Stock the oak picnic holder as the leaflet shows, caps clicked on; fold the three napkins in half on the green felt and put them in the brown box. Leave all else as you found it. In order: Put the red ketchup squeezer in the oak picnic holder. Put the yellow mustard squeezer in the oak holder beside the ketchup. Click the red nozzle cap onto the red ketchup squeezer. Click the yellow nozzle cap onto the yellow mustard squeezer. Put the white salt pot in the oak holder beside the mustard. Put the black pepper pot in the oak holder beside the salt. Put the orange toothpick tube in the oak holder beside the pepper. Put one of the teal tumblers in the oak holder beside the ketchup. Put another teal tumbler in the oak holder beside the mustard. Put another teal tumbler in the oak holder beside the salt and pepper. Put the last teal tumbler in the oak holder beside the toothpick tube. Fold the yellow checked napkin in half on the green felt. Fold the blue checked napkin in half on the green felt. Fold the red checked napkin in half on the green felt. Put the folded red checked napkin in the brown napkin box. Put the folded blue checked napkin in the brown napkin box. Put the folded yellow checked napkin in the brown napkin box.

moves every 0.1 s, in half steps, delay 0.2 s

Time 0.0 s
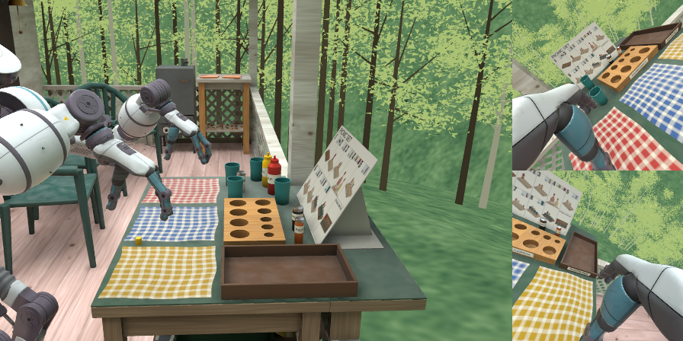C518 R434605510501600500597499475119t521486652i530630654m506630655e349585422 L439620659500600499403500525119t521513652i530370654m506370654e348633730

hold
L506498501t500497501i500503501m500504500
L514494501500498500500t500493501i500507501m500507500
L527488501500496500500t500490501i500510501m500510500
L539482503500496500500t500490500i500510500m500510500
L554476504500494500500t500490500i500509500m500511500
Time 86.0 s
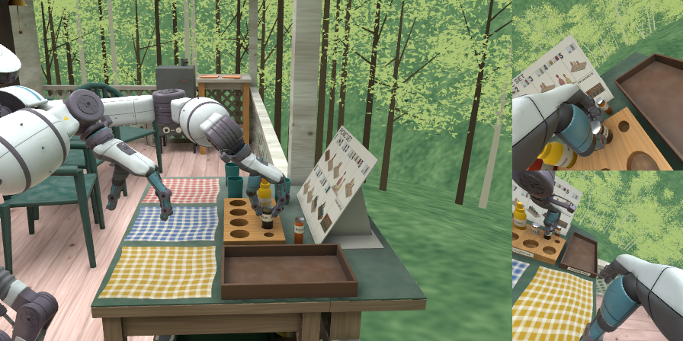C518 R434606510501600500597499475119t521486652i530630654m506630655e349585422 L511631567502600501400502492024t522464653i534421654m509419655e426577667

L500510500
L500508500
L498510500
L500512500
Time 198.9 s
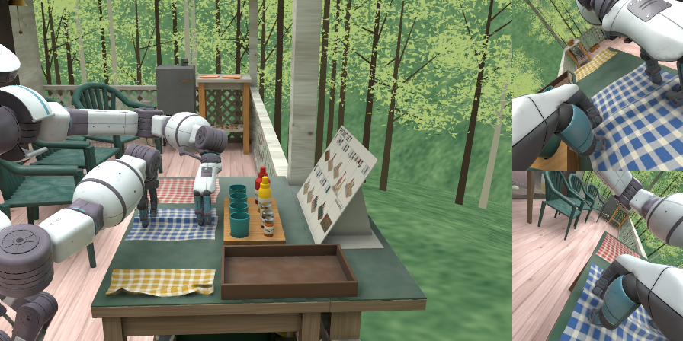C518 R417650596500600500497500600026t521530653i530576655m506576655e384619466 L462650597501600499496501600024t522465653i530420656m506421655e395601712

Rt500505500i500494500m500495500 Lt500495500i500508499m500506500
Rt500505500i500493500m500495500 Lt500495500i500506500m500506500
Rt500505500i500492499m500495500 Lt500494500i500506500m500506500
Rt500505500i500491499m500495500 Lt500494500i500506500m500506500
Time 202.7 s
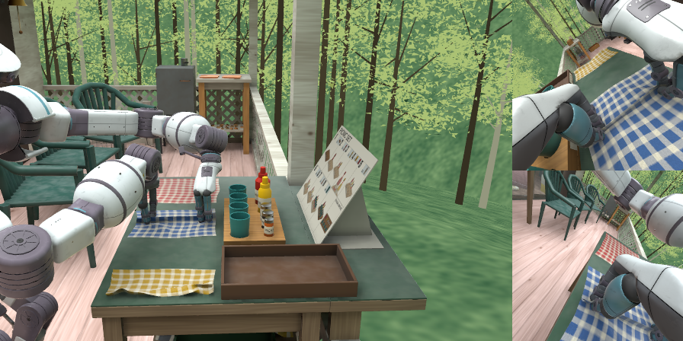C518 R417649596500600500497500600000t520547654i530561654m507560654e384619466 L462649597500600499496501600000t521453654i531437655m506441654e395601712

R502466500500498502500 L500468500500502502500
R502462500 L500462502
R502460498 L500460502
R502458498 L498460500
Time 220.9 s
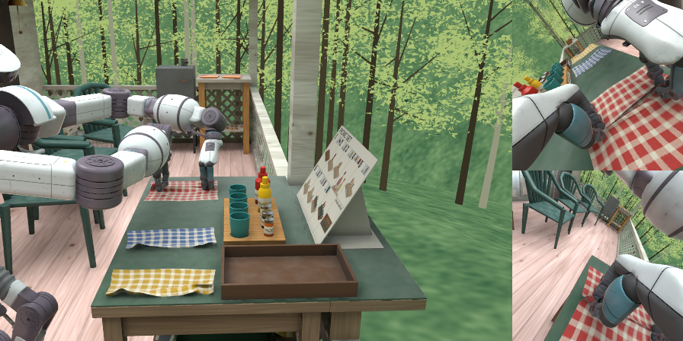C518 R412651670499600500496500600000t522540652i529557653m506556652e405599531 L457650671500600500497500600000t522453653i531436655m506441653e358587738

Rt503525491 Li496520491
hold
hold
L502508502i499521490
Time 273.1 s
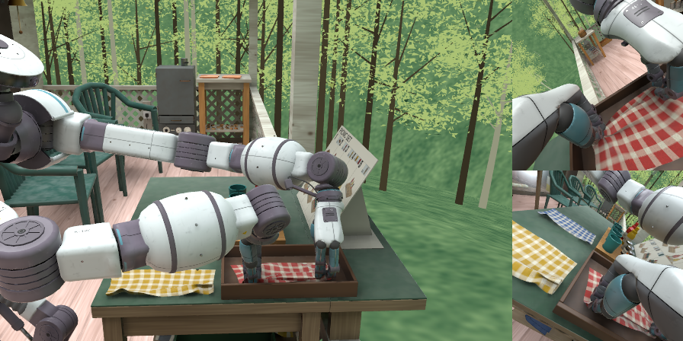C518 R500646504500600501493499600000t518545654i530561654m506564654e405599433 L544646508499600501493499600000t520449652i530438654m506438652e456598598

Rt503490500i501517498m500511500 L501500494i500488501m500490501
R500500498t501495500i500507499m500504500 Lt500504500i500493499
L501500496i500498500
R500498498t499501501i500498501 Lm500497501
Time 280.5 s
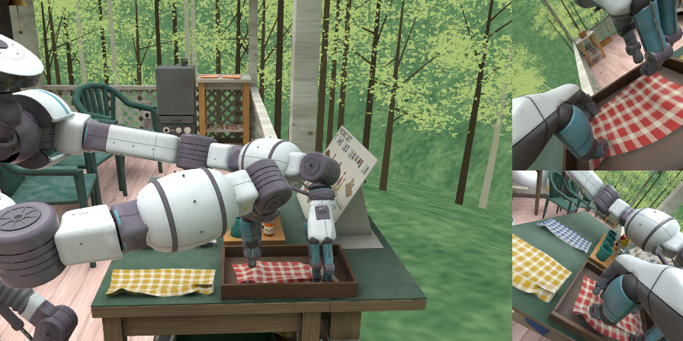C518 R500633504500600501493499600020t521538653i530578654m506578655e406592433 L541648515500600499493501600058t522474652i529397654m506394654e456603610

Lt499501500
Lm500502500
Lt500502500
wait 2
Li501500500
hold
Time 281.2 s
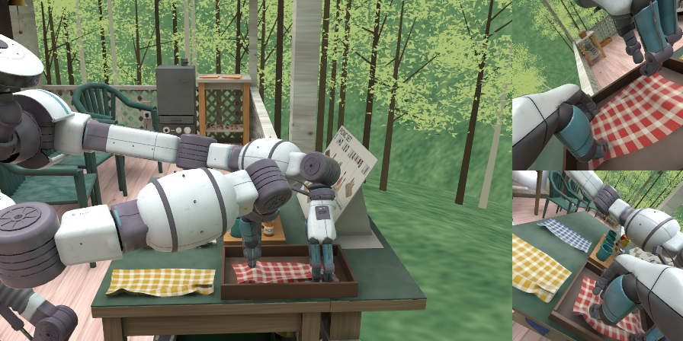C518 R500633504500600501493499600020t521538653i530578654m506578655e406592433 L541648515500600500493501600059t521477653i530397654m506398654e456603610

hold
L500500500t500502500
L500494500t500506500i500501500
L500486500t500508500
L500478500
L500468500
L500462500
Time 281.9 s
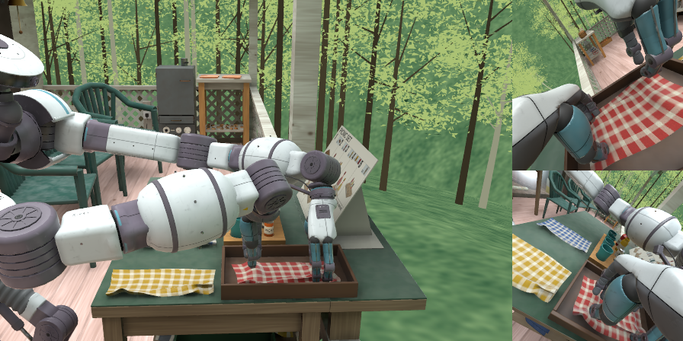C518 R501633504500600501493499600020t521538653i530578654m506578655e406592433 L541646515500600500493500600064t521483653i530398654m506398654e456601610

L500460498
L500464498t500501501
L500470500i500501500
L500474500
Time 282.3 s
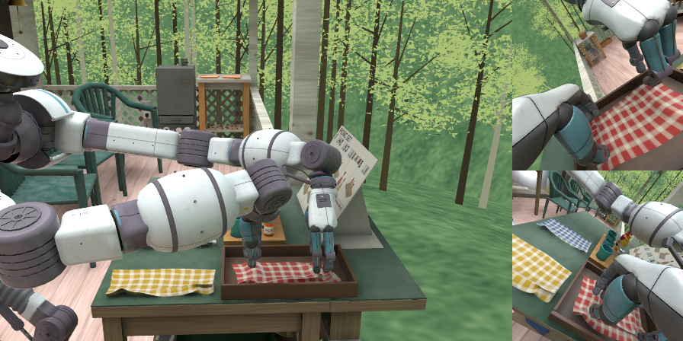C518 R500633504500600501493499600020t521538653i530578654m506578655e406592433 L541638515500600500493500600066t521485653i530398654m506398654e456598610

L500482500
L500488500
hold
hold
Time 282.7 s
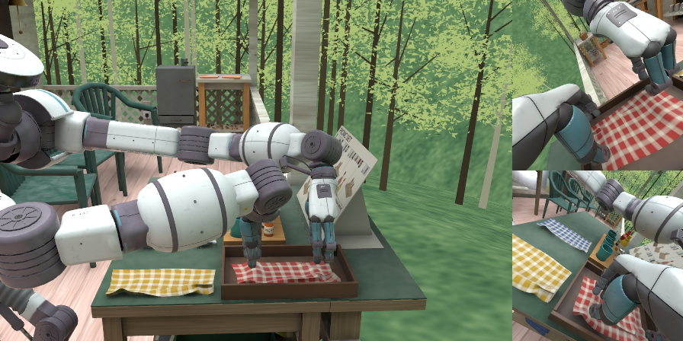C518 R500633504500600501493499600020t521538653i530578654m506578655e406592433 L541633515500600500493500600067t521486653i530399654m506398654e456596610

L500500500
hold
Rt500499500i500501500m500501499 Lt500499500i500502500
R498496500t500495500i500505500m500505499 L498496500t500495500i500505500m500504501
R496490501t500495500 L498492500t500492500i500508500m500508501
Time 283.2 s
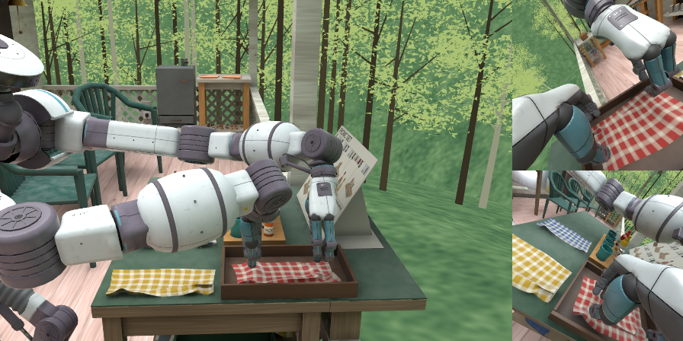C518 R500633504500600501493499600020t521537653i530578654m506578655e406592433 L541633515500600500493500600066t521486653i530399654m506398654e457596610

R492482501i500504500m500504500 L494482501t500490500i500510500m500510500e503484508
R489476504 L490476502t500489500i500511500m500511500
R485468505e492482489 L488466502t500490500i500505500m500507500
R479462506e492480487 L484460503t500497500i500504500m500505500
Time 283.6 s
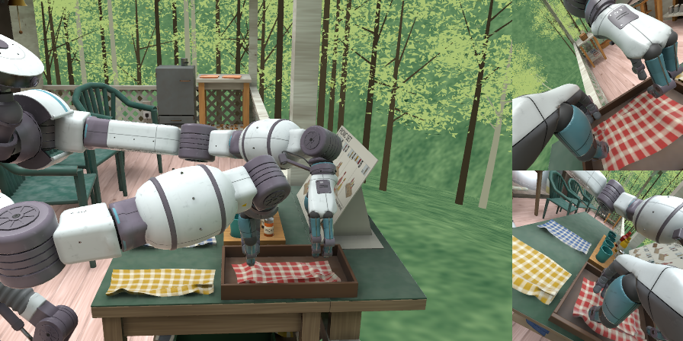C518 R499629504500600501493499600030t521533653i530583654m506583654e405591432 L540630515500600500493500600045t521475654i530411655m506409655e457593611

R467460510e486480480 L474458505t500497500i500503500m500504500
R455464512 L461462507t500498499m500502499
R440474517 L445472510t501489498i500507499m500504499
R427486521 L431484514500500502500t500498500i500501500m500501500
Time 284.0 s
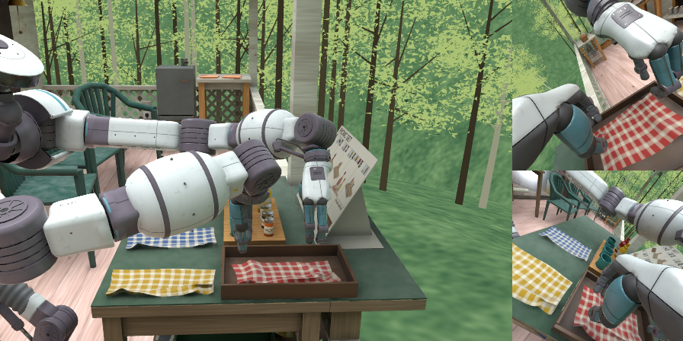C518 R492621506500600501493499600030t521533653i530584654m506584654e402587427 L534621516500600500493500600034t521469653i530415654m506415654e457591617

R421494523e462500460 L424496518t500495499i500503499m500502500
R421494523e463496462 L424498518t500504501i500497501m500499501
R421496523e463498464 L422500516
R421498525 L422500516e486506557
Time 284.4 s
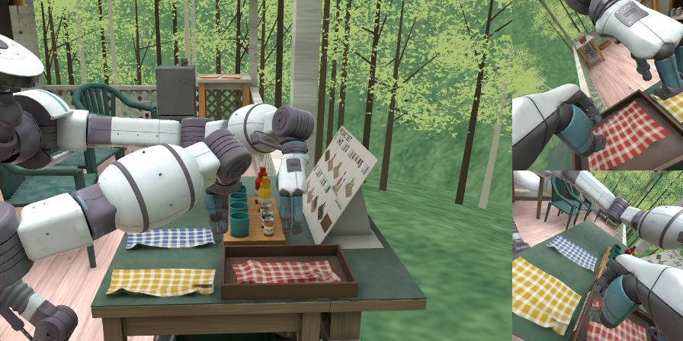C518 R476619511501600501493499600030t521533653i530584654m506584654e394587419 L519619520501600501493499600026t522464652i530418654m506417654e454594631

R421496525 L422500516e485504553
R421496523 L422498516e485506550
R421498525 L422502518e484508548
R421500526 L424502520e484506546
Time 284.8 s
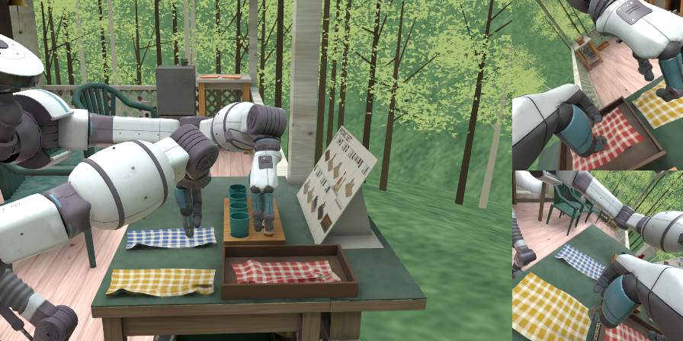C518 R459618516501600501493499600030t521533653i530584654m506584654e386586412 L501618523501600501493499600031t522468653i530416655m506416655e451595643

R425504532 L427506525e481506550
R428508538 L431512533e477508553
R435516546 L436518540e472512560
R443522553 L442524547e470512560
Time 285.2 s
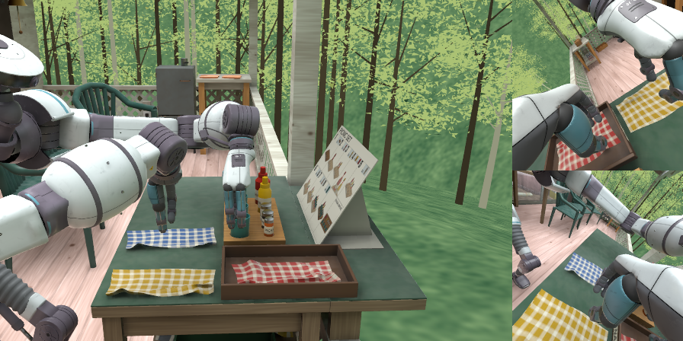C518 R442619522501600501493499600030t521533653i530584654m506584654e381586408 L486620529501600501493499600031t522468653i530416655m506416655e447596655

R450528558 L449530554
R457532563 L457534557
R463536564 L464536559
R465538565 L466538561
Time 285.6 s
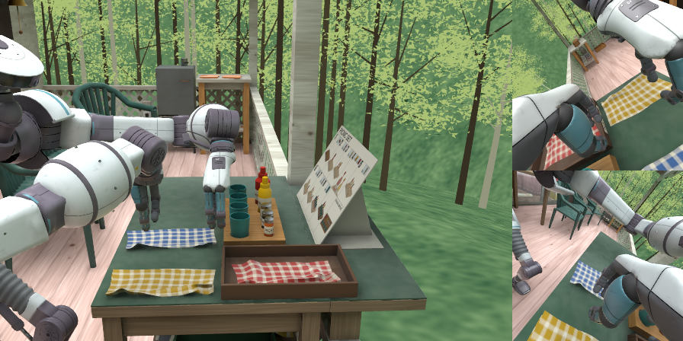C518 R431625535500600501493499600030t521533653i530584654m506584654e384588410 L474625540501600501493500600031t522468653i530416655m506416655e439599668

R467538565 L468540561
R468540561e532512531 L470540556
R474542549 L476544545
R480546536 L482548534
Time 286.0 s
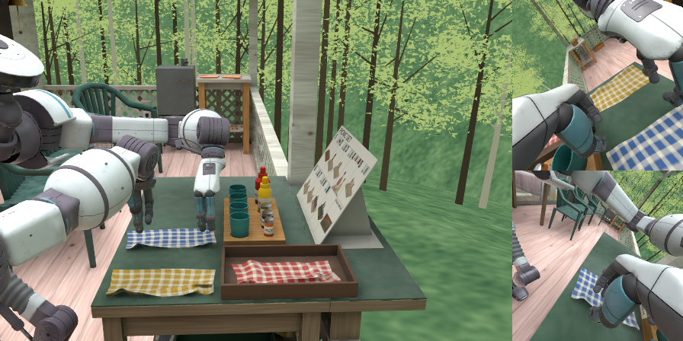C518 R423634548500600501493499600030t521533653i530584654m506584654e391592417 L467634553500600501493499600031t522468653i530416655m506416655e430602682

R489548520 L489548518e480508522
R496546509 L497544507
R498538500 L500538500
R500532498 L500530500
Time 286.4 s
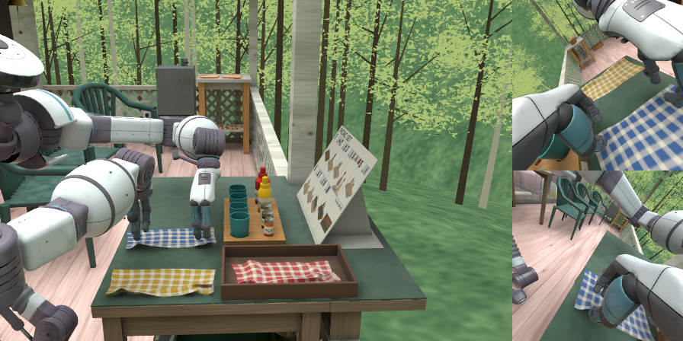C518 R421643554500600501493499600030t521533653i530584654m506584654e393597419 L465644557500600501493499600031t522468653i530416655m506416655e425604687

R500522500 L500520500
R500512500e498500498 L500512500
R500506500 L500506500
hold
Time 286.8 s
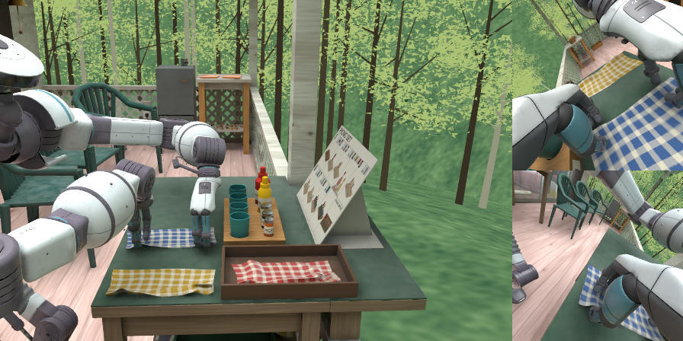C518 R421649554500600501493499600030t521533653i530584654m506584654e392600419 L465649557500600501493499600031t522468653i530416655m506416655e424606687

hold
L500500500
hold
R500502500 L500502500
R500504500 L500504500
R500506500 L500506500
R500506500 L500506500
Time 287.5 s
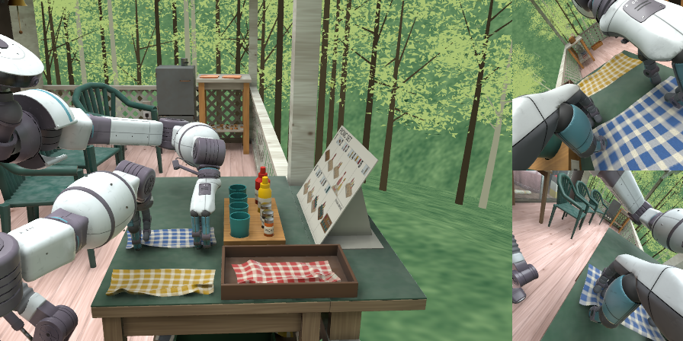C518 R421649554500600501493499600030t521533653i530584654m506584654e392600419 L465649557500600501493499600031t522468653i530416655m506416655e424606687

R500506500 L500504500
R500504500 L500506500
R500506500
hold
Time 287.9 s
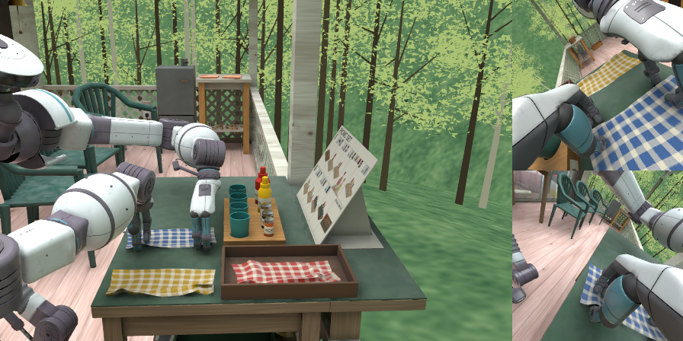C518 R421650554500600501493499600030t521533653i530584654m506584654e392600419 L464650557500600500493500600031t522468653i530417655m506416655e424606687

Rt500499500
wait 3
Rt501500500i500499500m500499500 Lt500498500i500502500m500502500
R500506502t500504500i500496500m500496500 L499504504t500494500i500506500m500506500
R499506506 L499504506
R499506508i500495500m500496500 L499506508t500495500i500507500m500506500
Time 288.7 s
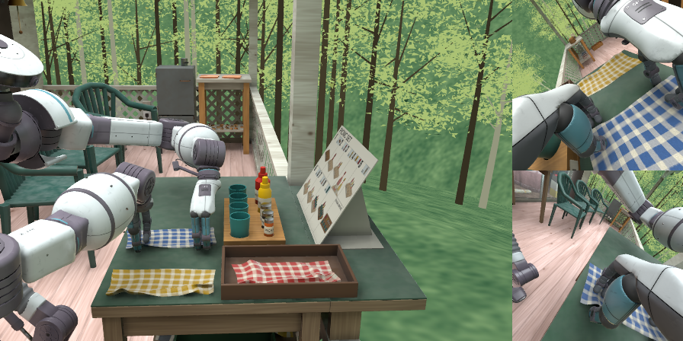C518 R421650554500600501493499600030t521532653i530582654m506582654e392600420 L464650557500600500493500600028t522466653i530418655m506418655e424606687

R500506510t501505500i500495500m500496500 L500506510t500495500i500507500m500506500
R500506510t501505500i500496500m500496500 L500506510t500495500i500507500m500506500
R500506510t501505500i500495500m500496500 L502506510t500495500i500508499m500506499
R500506510t500506500i500495500m500496500 L502506512t500495500i500509499m500506500
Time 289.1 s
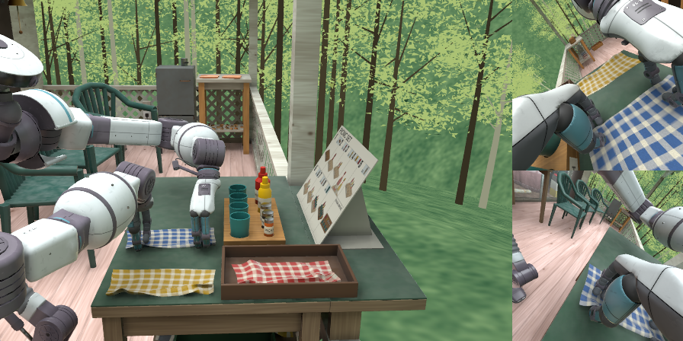C518 R420650555500600501493499600022t521534654i530576654m506577654e394600421 L464650559500600500493500600014t522459653i530425656m506426655e423606688

R500506510t500507499i500495500m500496500 L500506512t500495500i500508499m500506500
R499506508t500508499i500495500m500496500 L500506510t499495500i500507500m500505500
R499506508t500507499i500495500m500496500 L501506508t500495500i500507500m500506500
Rt501506500i500495500m500496500 L501506506t500495500i500507499m500506500
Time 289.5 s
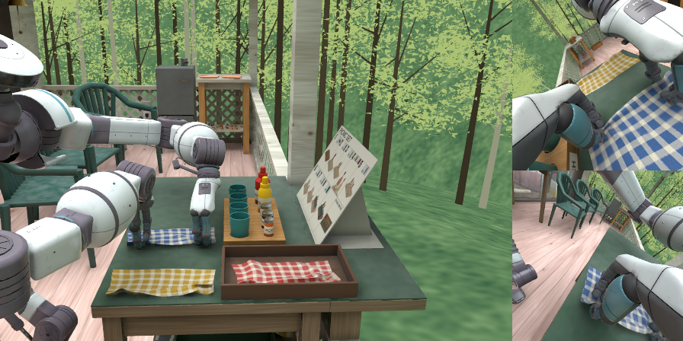C518 R420650557500600501493499600012t521539653i530570655m506572654e395601422 L464650561500600500493500600000t522453653i530432655m506433655e421606690

R501504504t501505500i500495500m500495500 Lt500494499
R500506502t500506500i500495500m500495500 L501506504t500496499m500502499
Rt500506499i500495499m500495500 Lt501487496i499511496m500505497
Rt500507499m500495500 Lt502476491i498518493m501509495
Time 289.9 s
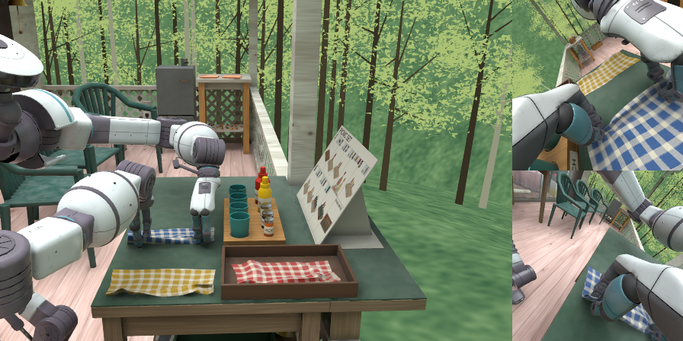C518 R420650558500600501493499600002t521543654i530565655m506566654e395601423 L464650561500600501493499600000t521452654i530436656m506436656e421606690

Rt500507499m500495500 Lt504468486i498523490m501512494
hold
Rt501512496i500492497m500497498 Lt505470487
Rt503523492i499484494m501493496
